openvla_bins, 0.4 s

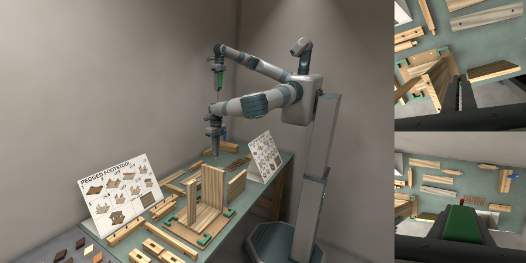R 148 -307 1599, -2 95 30, 61 -23 76, 42. L 106 130 1294, 1 96 27, 70 -20 68, 6. Base. Camera 823, 1 -95 -31

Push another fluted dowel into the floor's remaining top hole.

128 128 128 128 128 128 63 135 123 61 133 111 127 0 128 128 128
